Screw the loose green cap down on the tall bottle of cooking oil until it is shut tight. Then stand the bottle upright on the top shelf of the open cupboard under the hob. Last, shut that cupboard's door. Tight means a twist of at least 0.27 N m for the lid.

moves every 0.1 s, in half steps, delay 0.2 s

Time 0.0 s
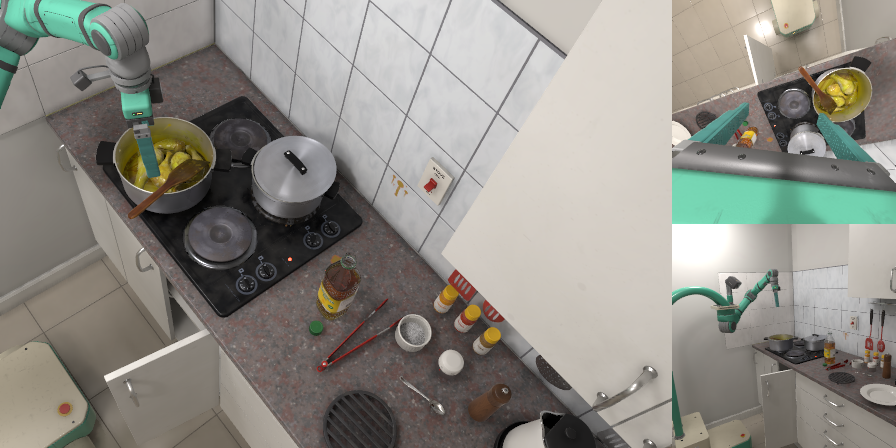C557 R448757446510599494476508597128e372734499

hold
R503496497496502499500
R510490491487502500500
R521480481474506498500
R533466471459510496500
R541456464448512494500
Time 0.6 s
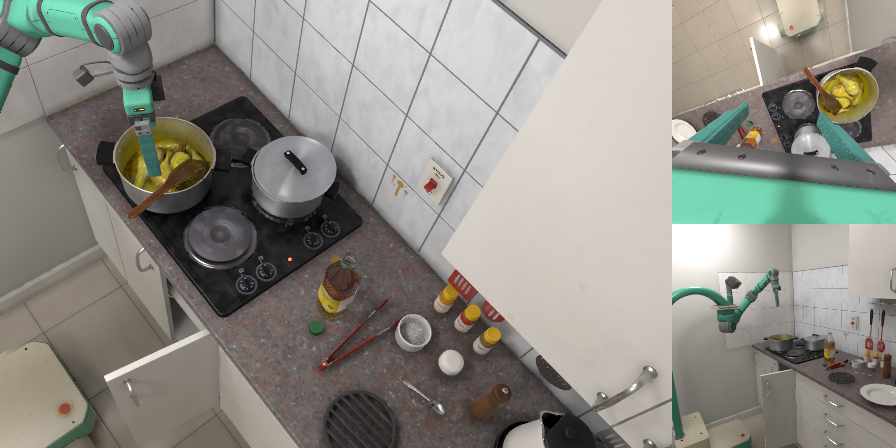C557 R449755445510599487478515596128e373735499

R547446456441514494500
R547444456439514494500
R547444457439516494500
R547438457439516494500
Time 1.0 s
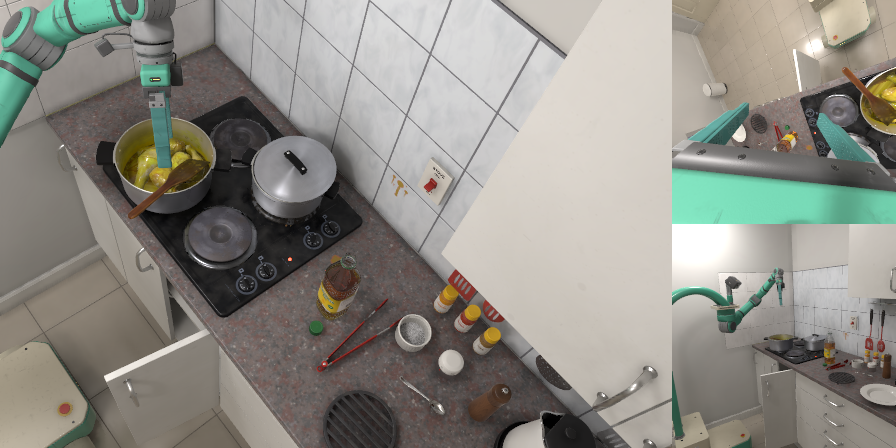C557 R458745436510585449488552584128e382745502

R551434456437518493497
R550430459437518493500
R548432461437518493497
R546430460439518492500
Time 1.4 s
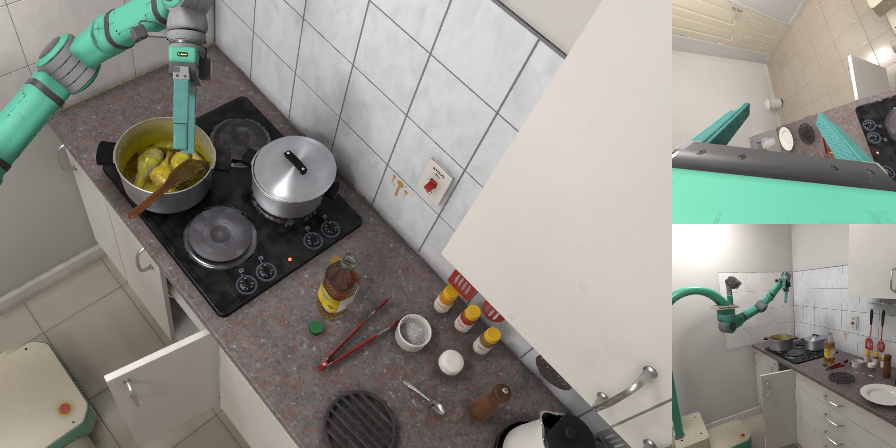C557 R467733428505558418499582558125e396760501

R549430463439520492500
R548428466441520492500
R548430468443520493495
R546428468443520493500
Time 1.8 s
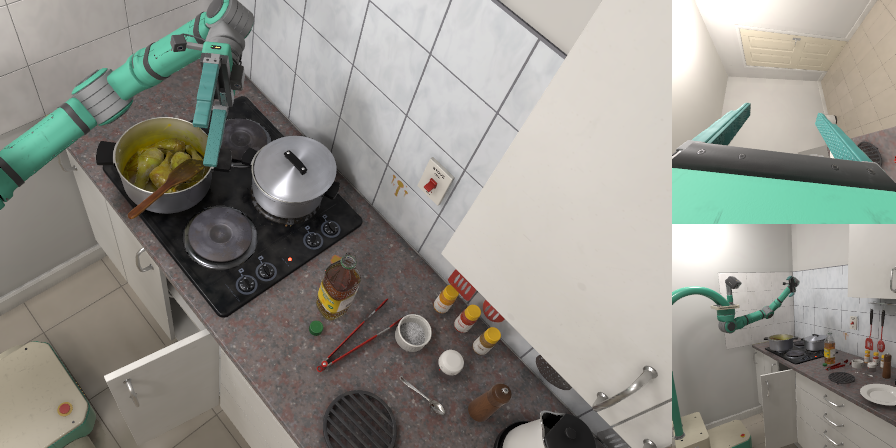C557 R479716419492510401510599509122e413774493

R549426469441522494497
R548426474441524494500
R548430474443526493497
R545430477444528495500
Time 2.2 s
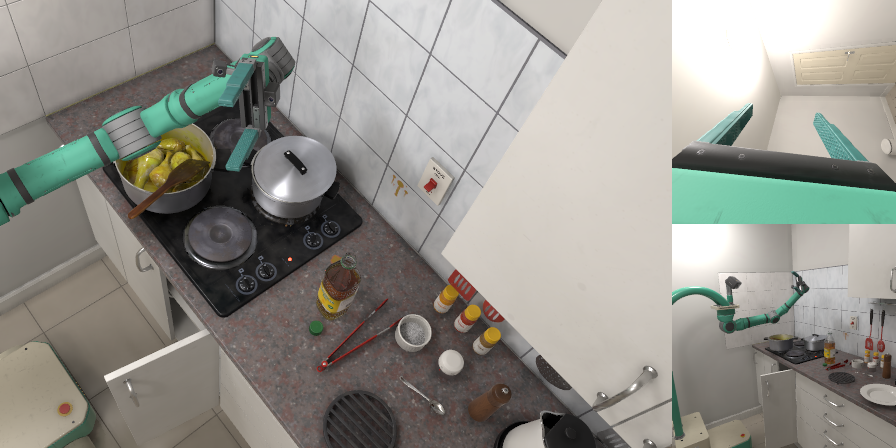C557 R490700413476469408513593465114e430783476

R542432480444530497500
R536440486441532500500
R529448493439534505495
R525460500441530513500
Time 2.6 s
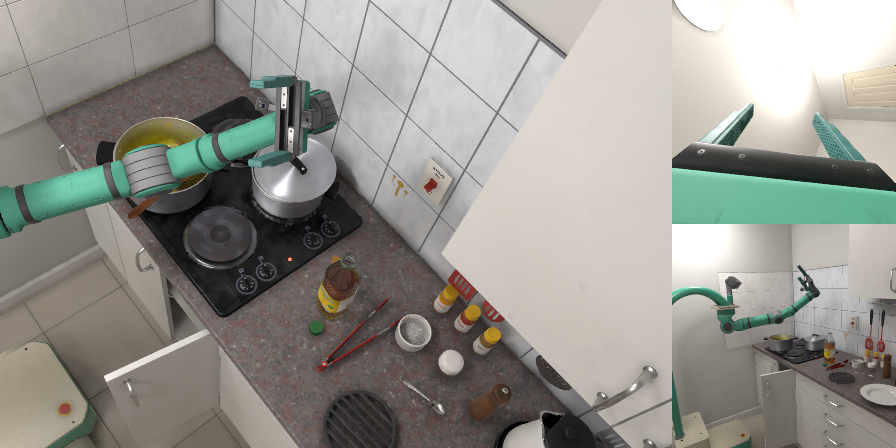C557 R499687409459440432506573432111e446780449

R518470505444522520500
R514480510445516526497
R509488514442504527500
R508494518438494530497
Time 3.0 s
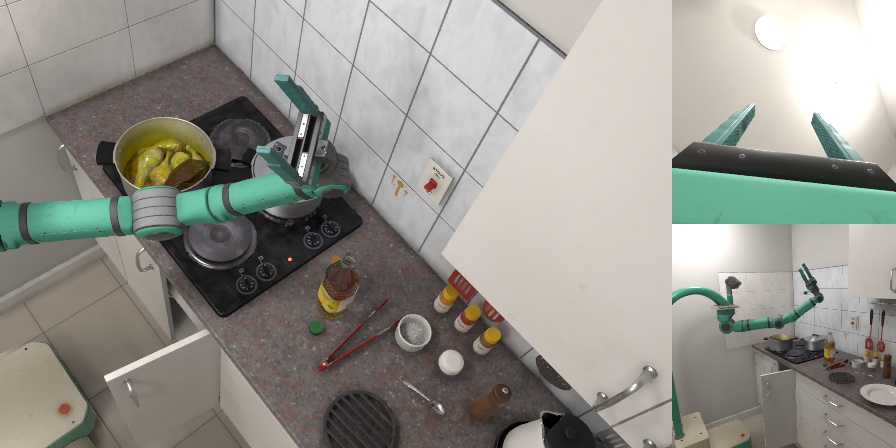C557 R505678409457412479482531407103e452786427

R510496518450504539500
R509498514466520545497
R509498510481530544500
R509502503490534541500
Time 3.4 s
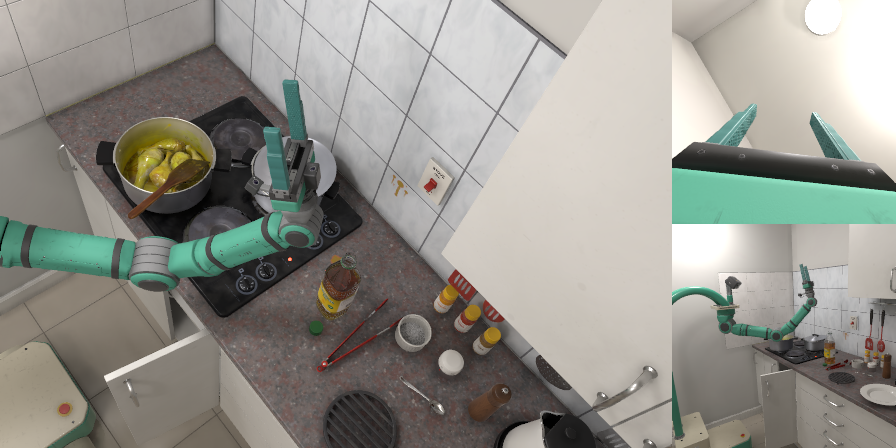C557 R508677412482403516477488404097e452810409

R510520499484540537500
R514538498476544535495
R517558493477542533500
R517574494481536531500
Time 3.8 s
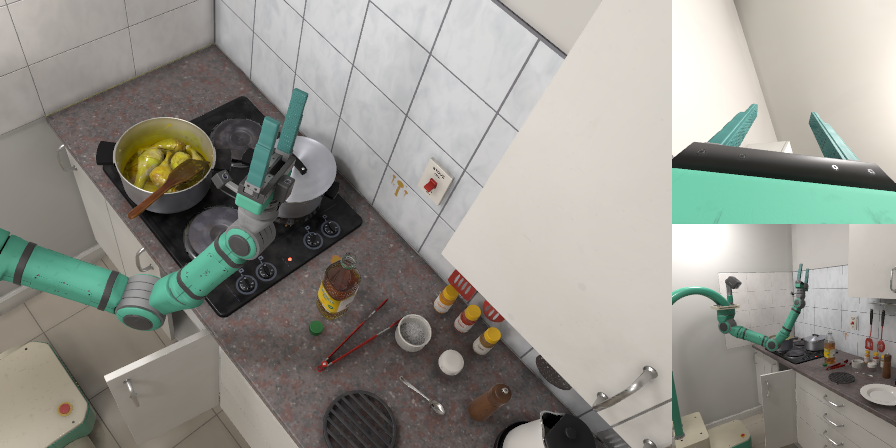C557 R511679413514404526460470413097e446827393

R520590489487532531497
R520606485491526532500e422508368
R520618485496516535497e421504380
R521622481499508536500
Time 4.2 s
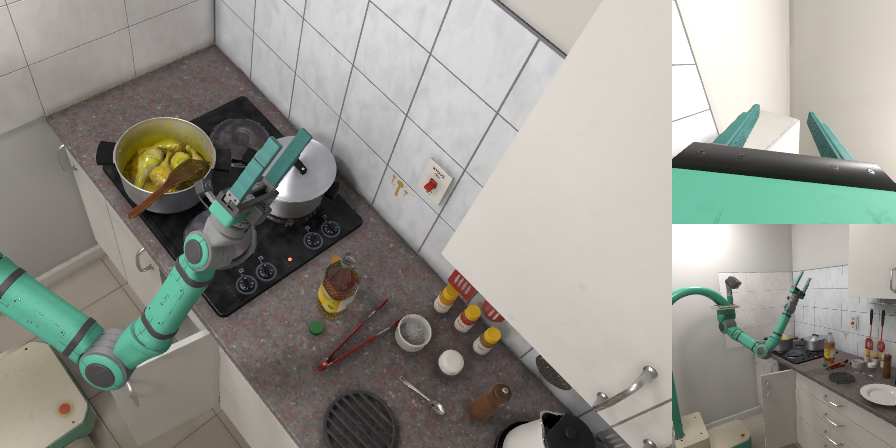C557 R514695411544416530448449432089e433833362

R523624486502502537497
R521622487505498541500
R519622488505496542500
R518622486507494542500e442484439
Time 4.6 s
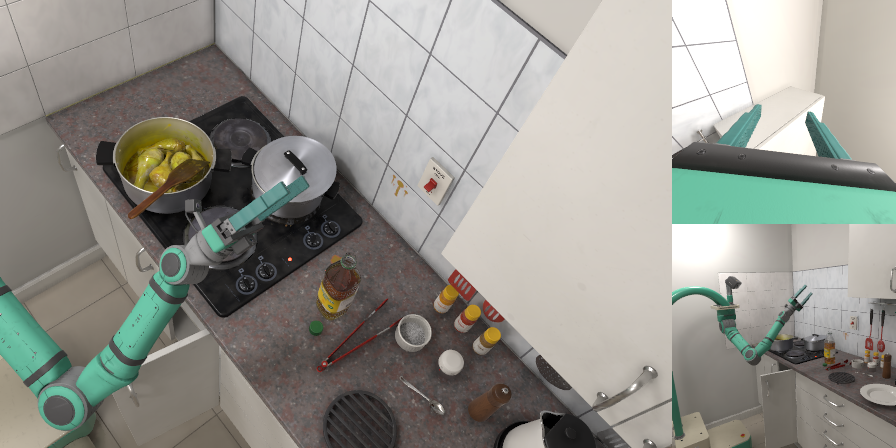C557 R519725407570433525461435435083e417836342

R519620488510494543495e447480446
R517620486510494545500e453476452
R517618486512494544497e459472457
R517618488512494544500
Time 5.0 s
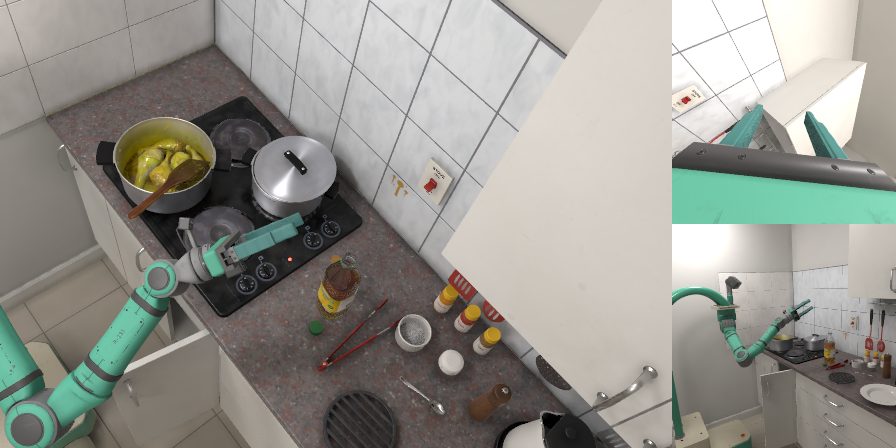C557 R523752404587456524485431429078e405835330

R517618488513494546497
R515618489515496546500
R515618489515496546497e483458472
R514616491513496546500
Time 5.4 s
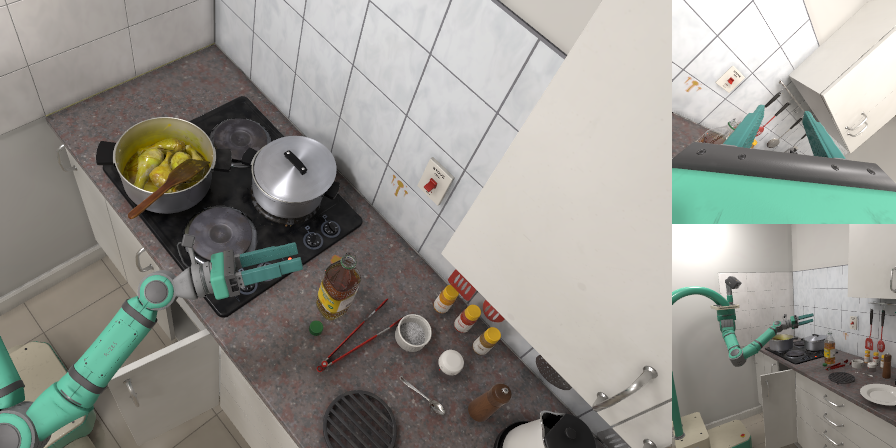C557 R526775401595481525508436423072e396830322

R514616491513498548500
R513618494515498548500
R513616496515498546500e507454489
R513616496515500546500e515450493
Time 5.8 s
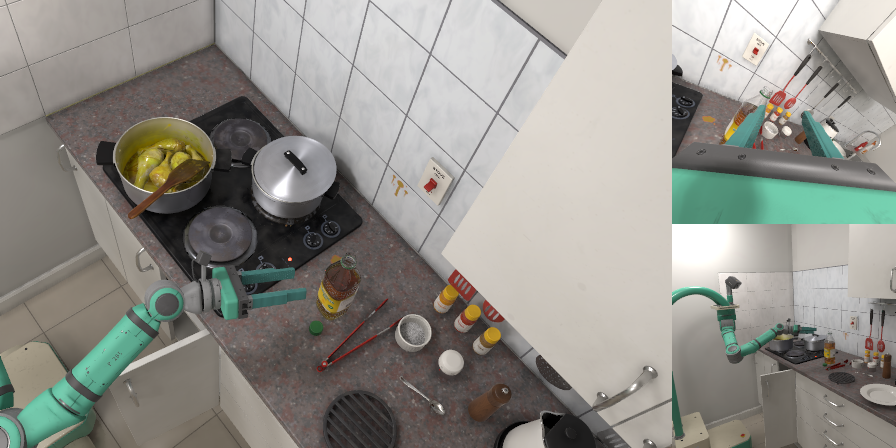C557 R530805399595515527531455416069e394823318

R513616496513500548497
R515618495513500546500
R516614499512502542500
R516606499510502539500e538484519
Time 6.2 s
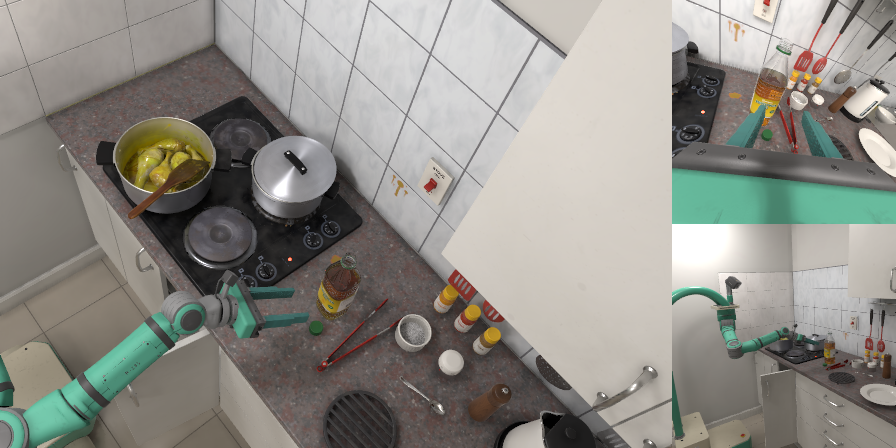C557 R533831398585543531543478413066e396814316

R517592501509502533500e536488520
R521576508507502523500e535500524
R519556513504500513500
R513534508500500506500
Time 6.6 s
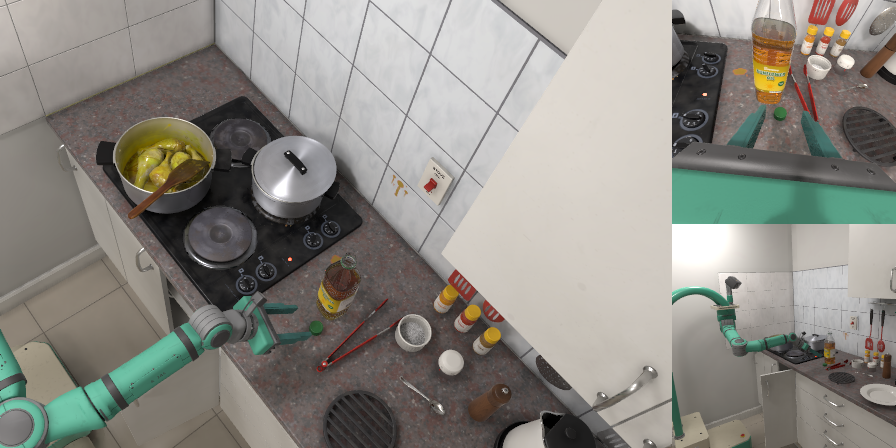C557 R537853397571561534545497411066e404812320

R508516506
R504506501500500500500
hold
hold
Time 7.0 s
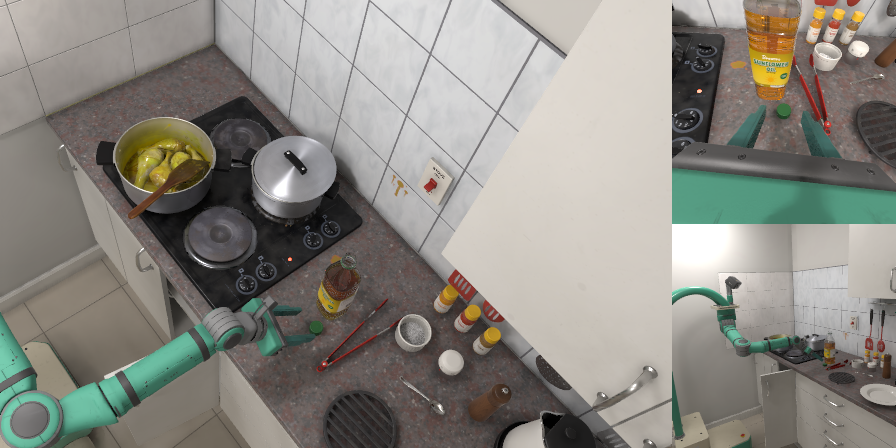C557 R539860399569564534545500411066e408813324

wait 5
R499498496
hold
hold
hold
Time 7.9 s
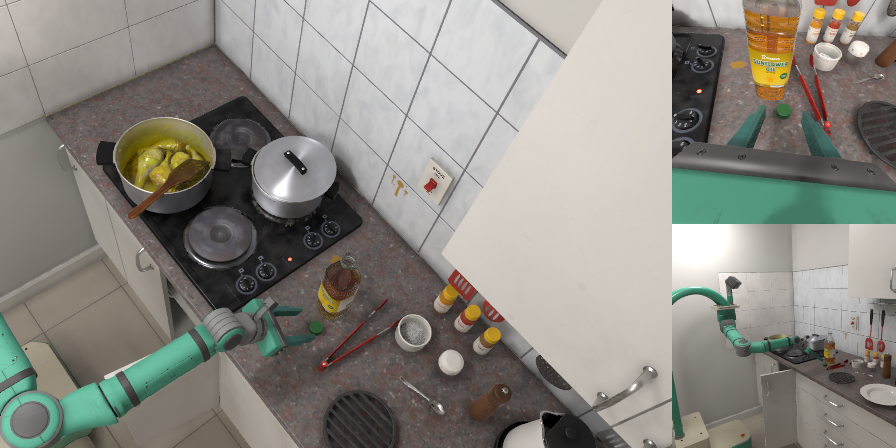C557 R539860399569564535545500411066e408814324

R508510504
R517520507
R525530511
R530534509
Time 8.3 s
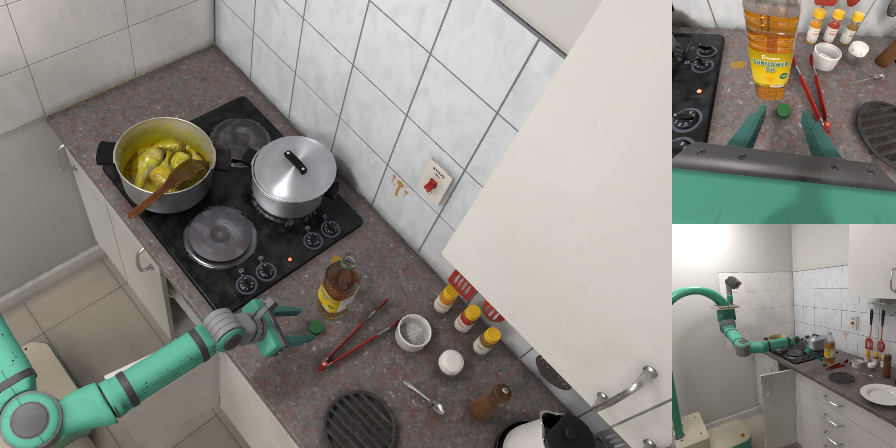C557 R540861399569564535545500411066e409814324

R526530510
R520522510
R515518508
R511516509e512500511
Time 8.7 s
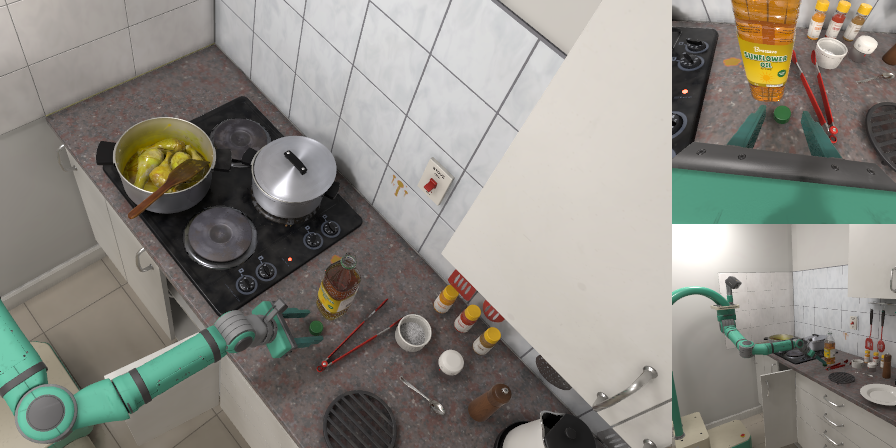C557 R546867402568564535545500411066e413818329

R510514505e509498508
R508510504e507504508
R505508503
hold
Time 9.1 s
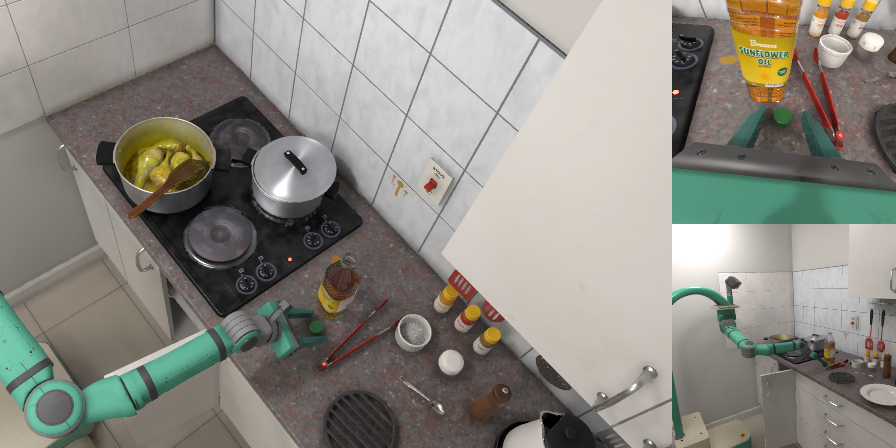C557 R549871403569564535545500411066e416818331

R499498496
R497498499500500500460
R501500502500500500460
R502500506500500500460
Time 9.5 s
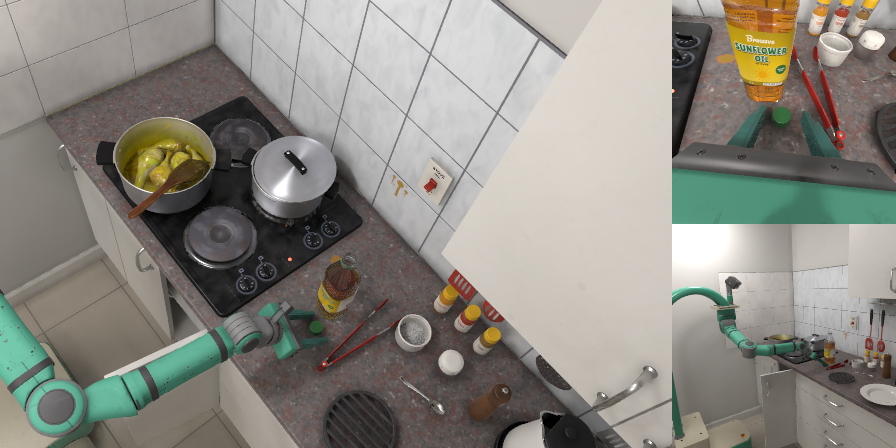C557 R549872402569564534545500411066e416819332

R502500506500500500490
R501500502500500500490
R499500498500500500490
hold
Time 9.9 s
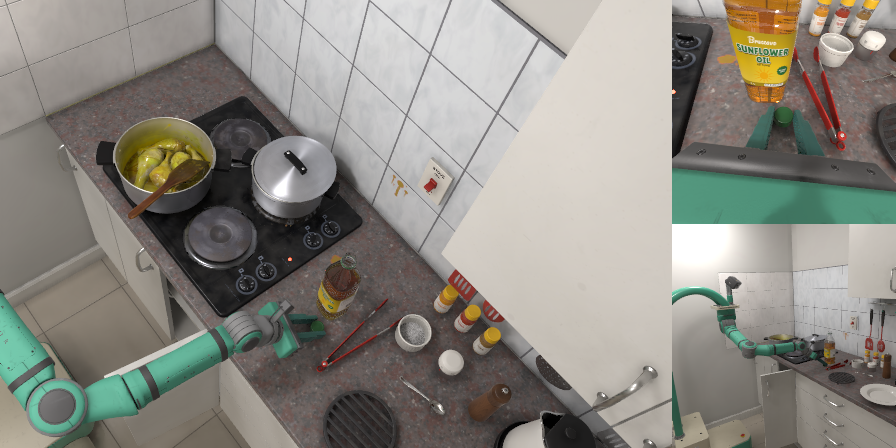C557 R549872404569564535545500411035e416819332

R499500498
hold
hold
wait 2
R500484500
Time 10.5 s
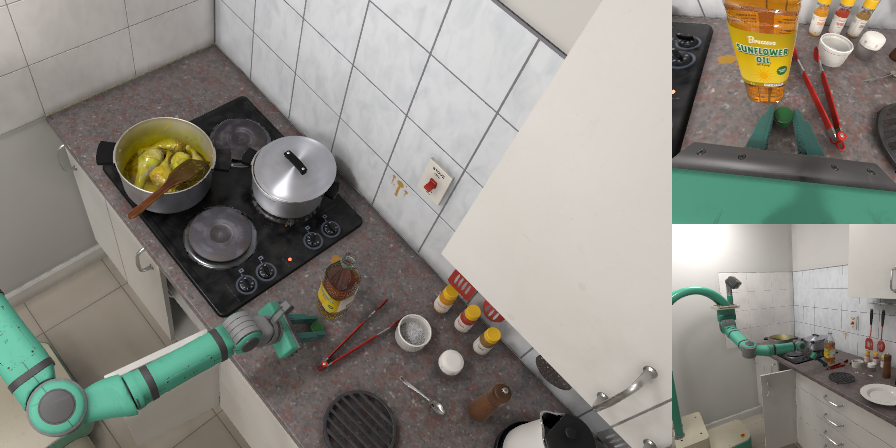C557 R549872403569564535545500411035e416819332

R498464501500498500500
R500444500
R501430497501496502500e505452490
R500414500501494502500e507442489
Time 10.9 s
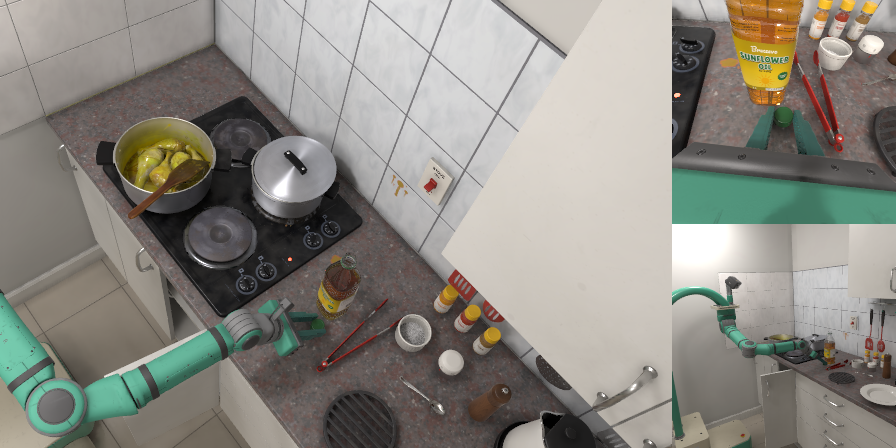C557 R549870404569564535545500411035e416818332

R500402500500494500500e506442492
R501400502500492500500e504444494
R499400503500492500500e505446496
R499400503500492500500e506448498
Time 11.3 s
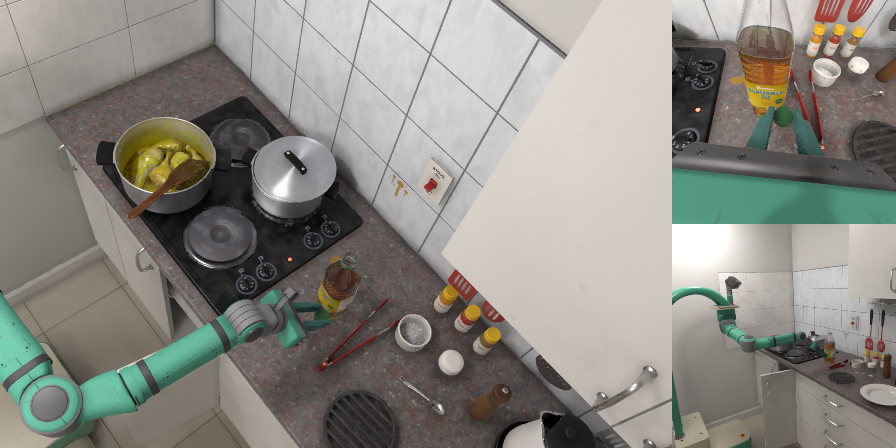C557 R549850403567564537548500413035e417806330

R499400504500492500500e507450502
R501400502500492500500e508450504
R499400496500492500500e506452506
R501400504500490500500e510454511
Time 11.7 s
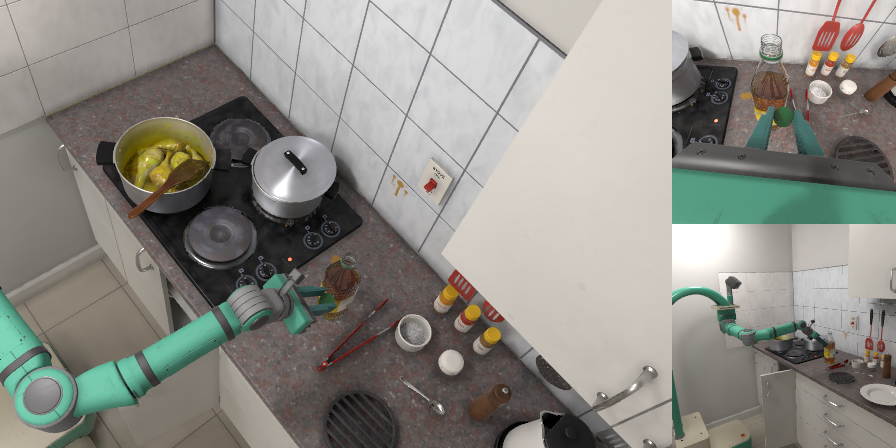C557 R549828404564564541554500416035e419794329

R506402511500490500500e516454518
R517416532500490500500e529458533
R527434552500490500500e541466548
R535464562500492500500e544480553
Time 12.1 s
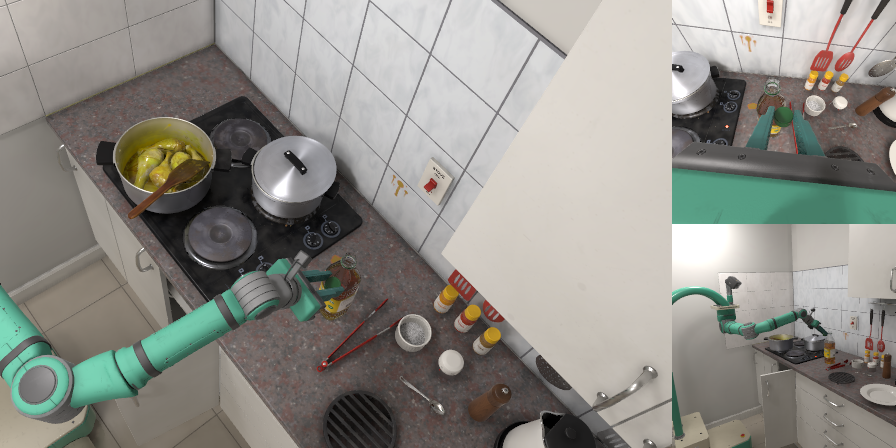C557 R549806404561564546559500420035e421784332

R534494559500494500500e539494548
R529506543
R520506529501498497500
R509504516
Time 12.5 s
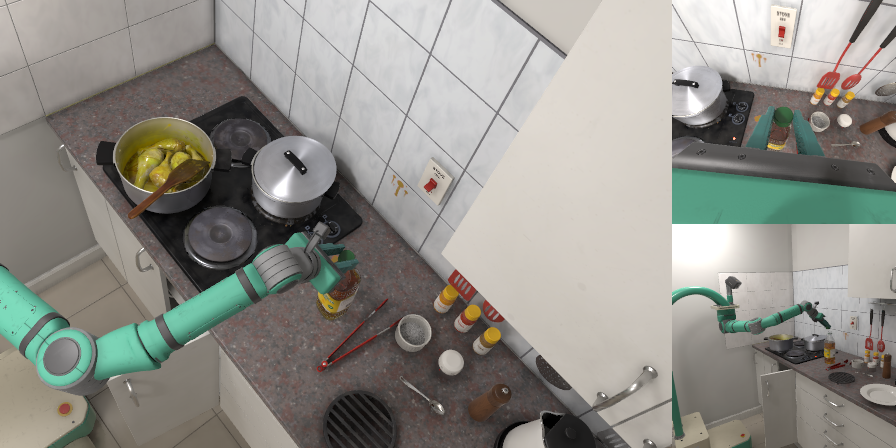C557 R556797417558565550565501424035e431779343

hold
hold
hold
hold
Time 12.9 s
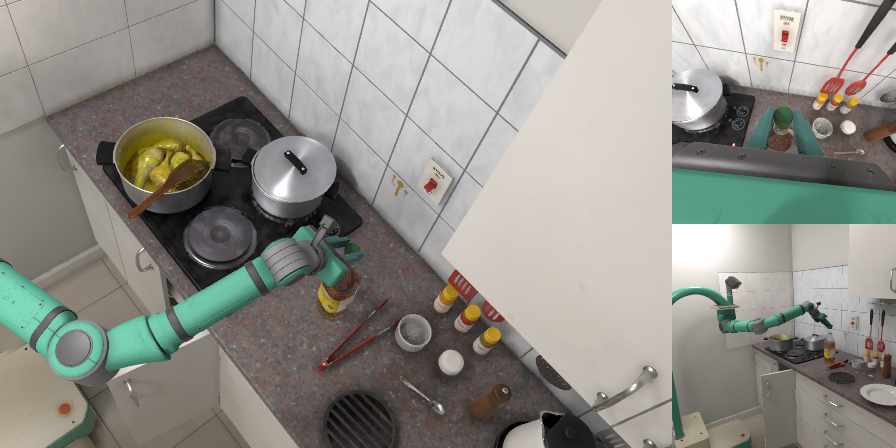C557 R559798421558564551566500425035e433780346

hold
hold
R499504498503500497500
R497506499506500492500
R498506494507500489500
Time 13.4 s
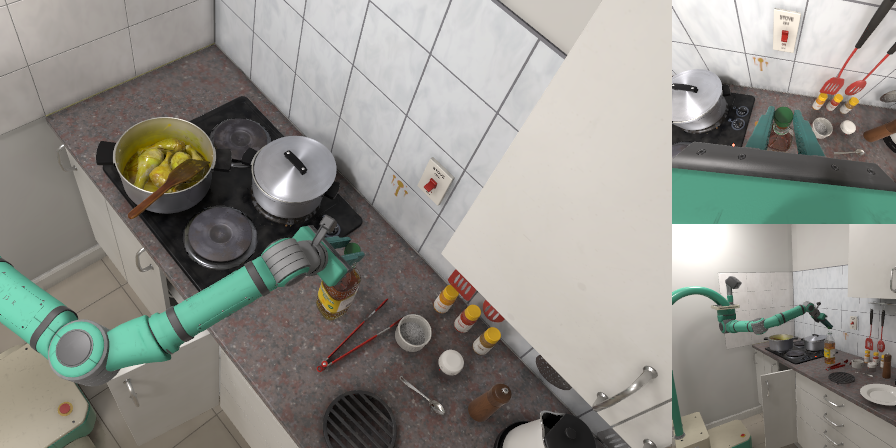C557 R559798421558564551566500425035e433780346

R499506498510500491500
R501506496510500491500
R500506494509500489500
R497506497509500489500e483530480
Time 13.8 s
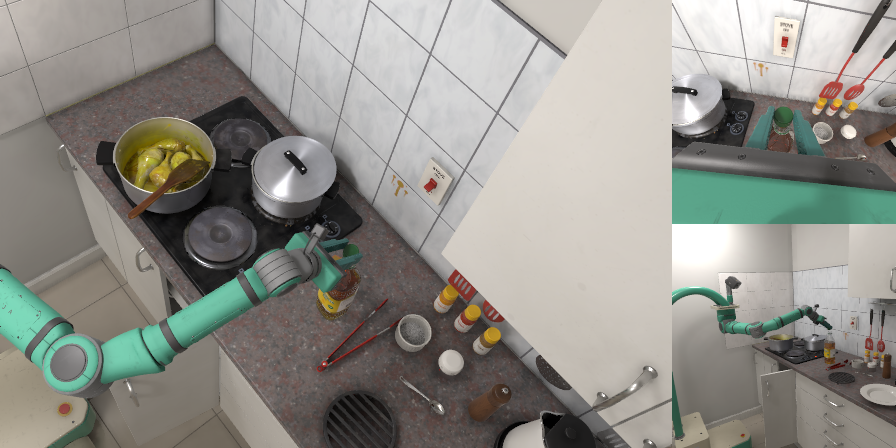C557 R558800420562557554566500425035e430786342

R497506497510500491500e484530482
R496506495511500490500e484536484
R499508504511498488500
R499506504507500489500
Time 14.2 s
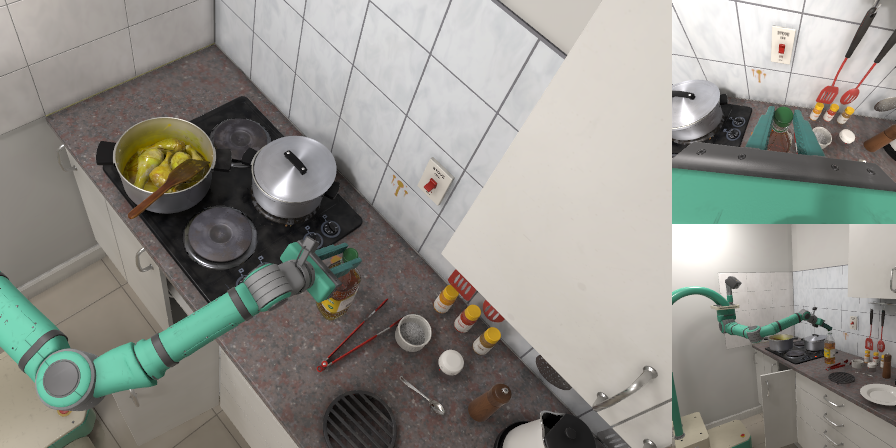C557 R558801418567547558565500424035e427792338

R501506504504500494500
R502506506
R504506507
R505506503
